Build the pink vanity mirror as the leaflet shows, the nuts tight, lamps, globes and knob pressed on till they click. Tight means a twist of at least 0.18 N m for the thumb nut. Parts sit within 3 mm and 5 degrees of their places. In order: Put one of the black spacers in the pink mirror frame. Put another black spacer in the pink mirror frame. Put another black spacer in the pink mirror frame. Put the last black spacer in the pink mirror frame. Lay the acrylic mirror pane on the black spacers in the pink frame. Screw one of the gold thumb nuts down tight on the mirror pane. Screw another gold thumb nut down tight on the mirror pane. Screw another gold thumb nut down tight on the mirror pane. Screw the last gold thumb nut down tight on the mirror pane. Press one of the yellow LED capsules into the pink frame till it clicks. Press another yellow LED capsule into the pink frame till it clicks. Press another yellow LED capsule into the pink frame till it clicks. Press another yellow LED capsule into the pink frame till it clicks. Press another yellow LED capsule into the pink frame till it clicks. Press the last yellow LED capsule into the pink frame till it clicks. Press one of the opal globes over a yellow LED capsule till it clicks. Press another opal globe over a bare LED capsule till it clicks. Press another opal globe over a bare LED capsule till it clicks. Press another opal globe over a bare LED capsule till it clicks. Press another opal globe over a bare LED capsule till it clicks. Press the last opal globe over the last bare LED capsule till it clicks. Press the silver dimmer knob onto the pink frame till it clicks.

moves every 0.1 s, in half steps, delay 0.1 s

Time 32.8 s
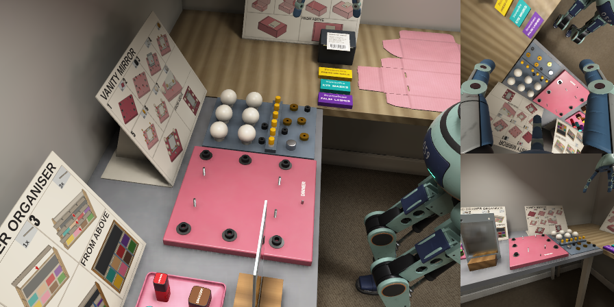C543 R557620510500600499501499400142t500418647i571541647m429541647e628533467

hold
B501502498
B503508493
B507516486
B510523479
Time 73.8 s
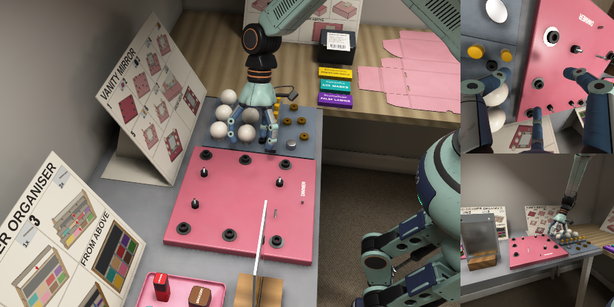C543 R516690467496591459458462418096t500444647i548528647m452528647e569569464

R496534499
R500532500
R500524500
R501516503
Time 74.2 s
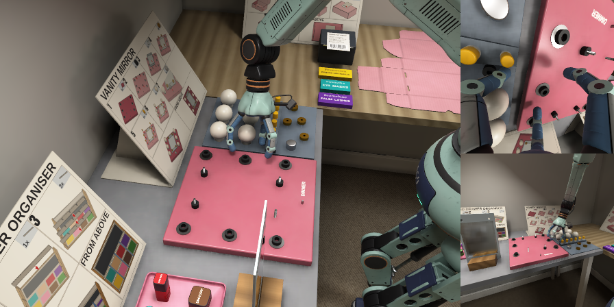C543 R515697466496591459458462418096t500444647i548528647m452528647e566573465

R501508509
R502502518
R503500520
R505500521
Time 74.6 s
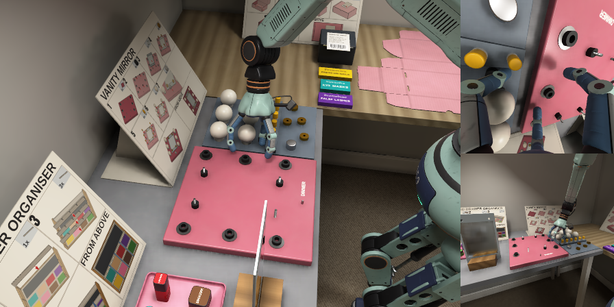C543 R516699469496591460457462418095t500445647i548528647m452528647e566575466

R505500521
R503500520
R498500518
R493500514
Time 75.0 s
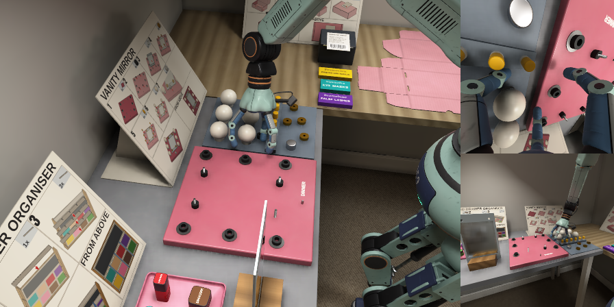C543 R517699473496591459458462418096t500444647i548528647m452528647e567575469

R492502512
R492500512
R495500509
hold
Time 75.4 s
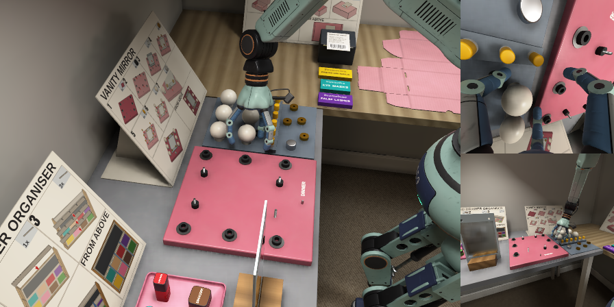C543 R515699476496591459458462418096t500444647i548528647m452528647e566577470

R501496498
R501494496
R501494496
hold
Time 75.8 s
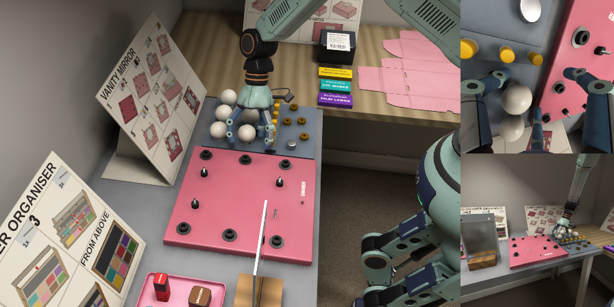C543 R515698476496591460458462418096t500444647i548528647m452528647e566576470

R500500500
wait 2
R500492500
R502482501
R501470504
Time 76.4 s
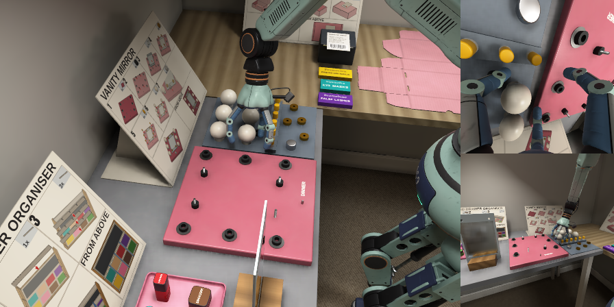C543 R515697476496591459458462418096t500444647i548528647m452528647e567576470

R501464509t500506500i495497500m504497500
R505462521505506498500t500512500i490494500m510494500
R509468533511512498500t500512500i490494500
R509476541520516499500t500511500i490494500m510494500
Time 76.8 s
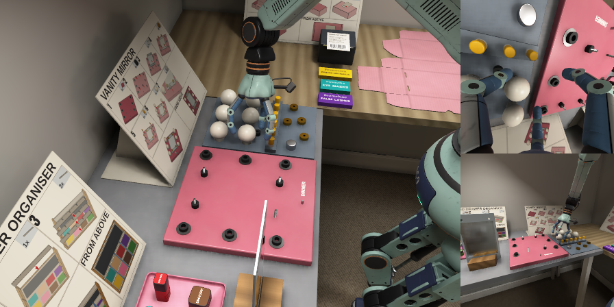C543 R516690478496592461456463418087t500449647i545526647m455526647e570571469

R510486544525520496500t500512500i490494500m510494500
R509506541528522493500t500512500i489494500m511494500
R507524534529524491500t500513500i489494500m511494500
R505536521527524490500t500513500i489494500m511494500
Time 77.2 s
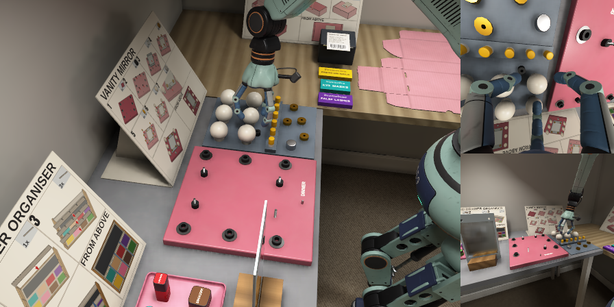C543 R518688488494597478444478420059t500464647i533519647m467519647e573566467

R501536509526522492500t500512500i489494500m511493500
R499528504522518493500t500506500i495497500m505497500
R498518499515512493500t500504500i495497500m506497500
R500510500510506497500t500504499i496497498m505497498
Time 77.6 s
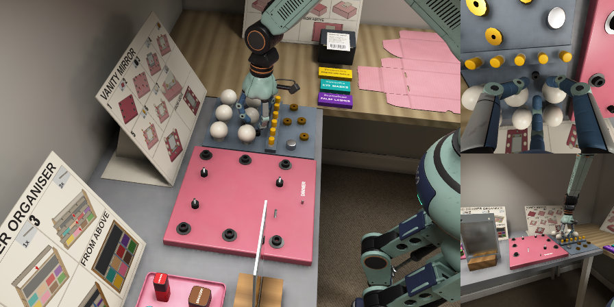C543 R519695491499600496430496428031t500478647i521512647m479512647e570568465

Rt500507497i492495496m509495496
Rt500500499i498499500m501499500
Rt500498501
R500502500
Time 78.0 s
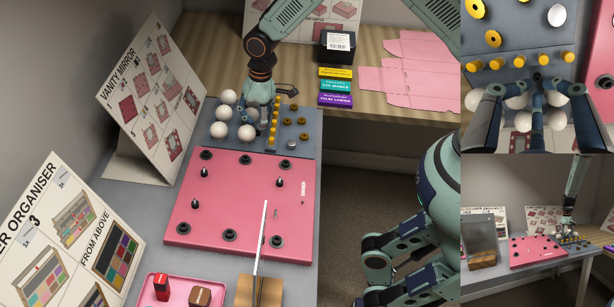C543 R519696491500600500428500430019t500483645i515509645m485509645e569568464

R502520501
R502536501
R500536500
R501528498t500506500i495497500m505497500
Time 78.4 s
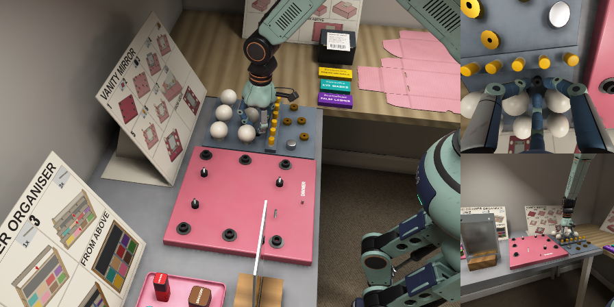C543 R519700491500600500428500430025t500479647i518510647m482510647e568571464

R500514500
R500506500t500506500m505497500
Rt500506500i495497500m505497500
Rt500502499i499499499m502499499
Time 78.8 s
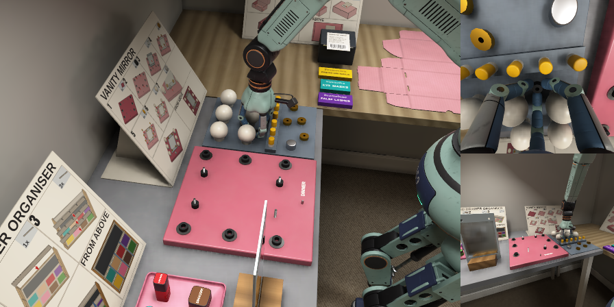C543 R519704491500600500428500430016t500485647i514508647m486508647e566573465

Rt500504498i495497497m506497497
Rt500507496i491495494m510494494
R500498500t500509495i488493493m512493493
R500486500i489494494
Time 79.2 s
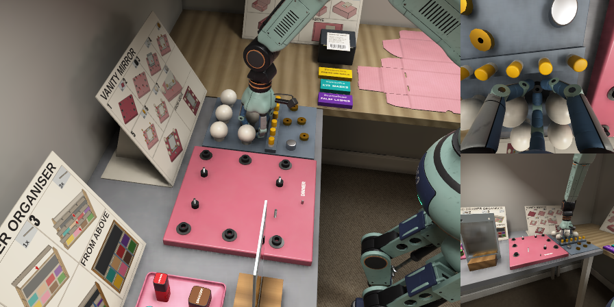C543 R519704491500600500428500430013t500486647i513507646m487508647e566573465

R502468501
R502442501
R499422497
R500418481500498500500
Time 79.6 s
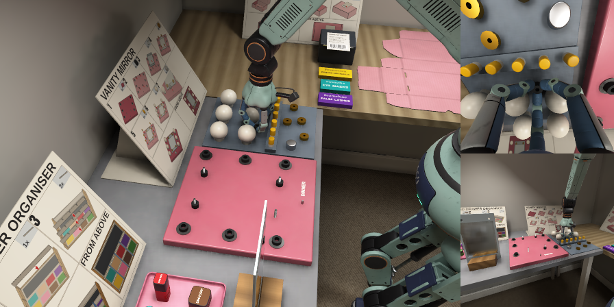C543 R519697491500600500428500430012t500487646i512507646m487507647e569569464

R504426459
R506446430499496497500
R506470411499496497500
R508482401500496500500
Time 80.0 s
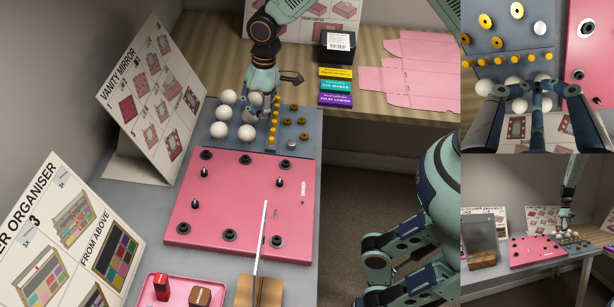C543 R520682482500600500430500429012t500487646i512507646m487507647e576558457

R508488401
R510492402498498499500
R508494399498496499500
R507498396
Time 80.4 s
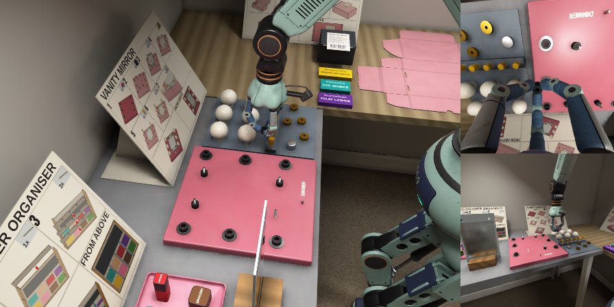C543 R522679461500600500431500427012t500487646i512507646m487507647e579553446

R508502399498496499500i489496495m512493493
R510508402
R508512399498498499500
R510518402500496500500
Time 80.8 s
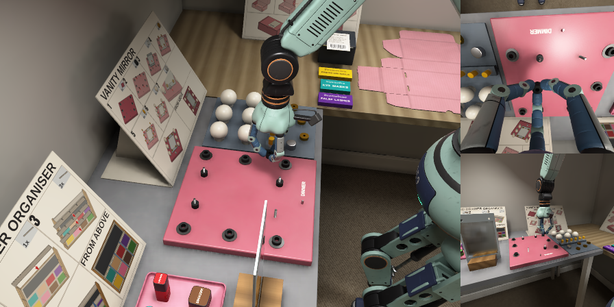C543 R523679439500600500433500426012t500487646i512507646m487507647e580551437

R508524405
R506534417497498501500
R505540434497496501500
R505536463
